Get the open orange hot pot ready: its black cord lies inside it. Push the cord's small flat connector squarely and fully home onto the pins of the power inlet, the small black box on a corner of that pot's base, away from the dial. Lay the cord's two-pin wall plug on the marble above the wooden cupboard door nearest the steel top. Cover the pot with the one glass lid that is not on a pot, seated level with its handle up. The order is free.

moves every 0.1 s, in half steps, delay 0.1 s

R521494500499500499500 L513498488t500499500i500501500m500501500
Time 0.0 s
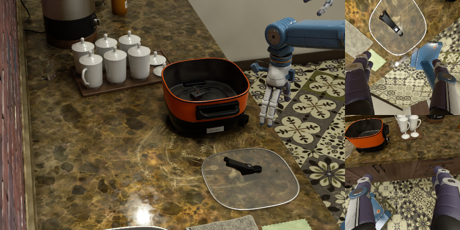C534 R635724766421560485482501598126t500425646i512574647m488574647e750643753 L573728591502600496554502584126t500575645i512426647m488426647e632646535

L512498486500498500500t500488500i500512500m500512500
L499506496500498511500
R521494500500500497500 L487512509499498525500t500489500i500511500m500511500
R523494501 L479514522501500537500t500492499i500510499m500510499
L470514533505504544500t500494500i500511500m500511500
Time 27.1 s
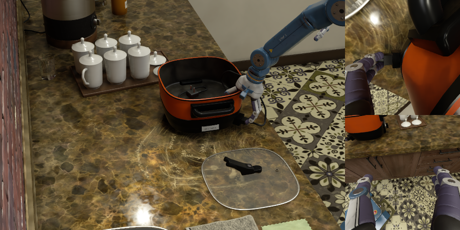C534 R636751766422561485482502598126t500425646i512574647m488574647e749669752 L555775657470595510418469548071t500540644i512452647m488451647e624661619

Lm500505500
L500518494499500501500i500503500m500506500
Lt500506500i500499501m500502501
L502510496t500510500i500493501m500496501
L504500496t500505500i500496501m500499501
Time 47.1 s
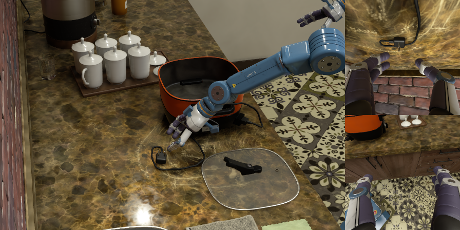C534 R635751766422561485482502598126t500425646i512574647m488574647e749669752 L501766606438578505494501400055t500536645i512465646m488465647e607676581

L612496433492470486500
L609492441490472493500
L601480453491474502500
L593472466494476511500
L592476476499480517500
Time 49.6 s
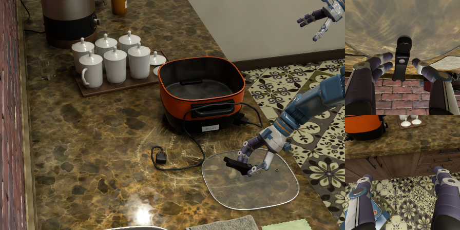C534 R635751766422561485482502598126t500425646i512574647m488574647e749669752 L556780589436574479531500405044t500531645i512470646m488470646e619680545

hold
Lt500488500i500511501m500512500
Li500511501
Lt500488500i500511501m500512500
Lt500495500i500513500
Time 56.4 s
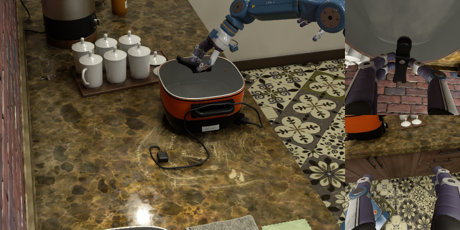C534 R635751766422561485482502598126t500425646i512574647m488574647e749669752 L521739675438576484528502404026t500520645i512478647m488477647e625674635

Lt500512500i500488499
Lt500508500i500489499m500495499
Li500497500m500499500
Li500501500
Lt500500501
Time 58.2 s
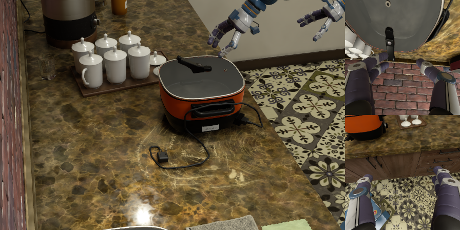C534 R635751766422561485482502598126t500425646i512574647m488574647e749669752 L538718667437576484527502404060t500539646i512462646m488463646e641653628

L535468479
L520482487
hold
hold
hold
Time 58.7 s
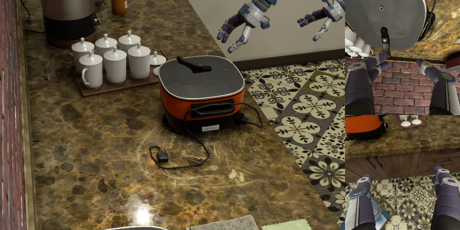C534 R635751766422561485482502598126t500425646i512574647m488574647e749669752 L543712663438576484527502404060t500539646i512462646m488463646e649646625

hold
hold
hold
hold
hold
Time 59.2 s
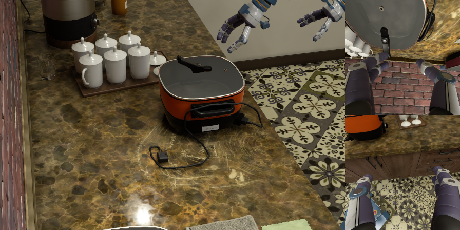C534 R635751766422561485482502598126t500425646i512574647m488574647e749669752 L543712663438577484527502404060t500539646i512462646m488463646e649646625

hold
hold
hold
hold
hold
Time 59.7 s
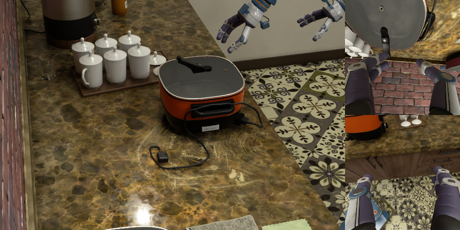C534 R635751766422561485482502598126t500425646i512574647m488574647e749669752 L543712663438577484527502404060t500539646i512462646m488463646e649646625

done
